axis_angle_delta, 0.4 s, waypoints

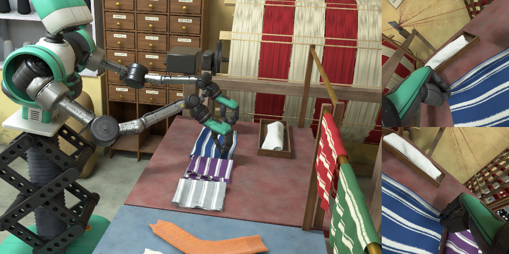R 705 -97 840, 12 -1 -99, 98 -14 12, 0, tips 14 37 124, 22 50 125, 4 48 125, -13 47 122, -28 49 110. L 742 143 841, 11 -1 -99, -98 14 -11, 0, tips 15 -37 124, 20 -48 125, 4 -46 125, -12 -47 122, -28 -49 110. Base. Camera 626 -1509 1513, -3 92 -39, 100 5 3

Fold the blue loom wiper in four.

right position: 1.1 -0.2 -1.3; rotation: 0.06 1.00 0.01 1.6; thumb: 0.2 1.5 -0.5; index: -0.1 -0.9 -0.4; middle: 0.0 -0.2 -0.2; ring: 0.0 0.1 0.0; little: 0.0 0.1 0.0
left position: 1.1 -0.1 -1.2; rotation: 0.16 0.99 -0.05 1.4; gripper: 0.0; thumb: 0.2 -1.4 -0.5; index: 0.0 0.8 -0.3; middle: 0.1 0.3 -0.2; ring: 0.0 -0.1 0.0; little: 0.0 -0.1 0.0
base: 0.0 0.0 0.0
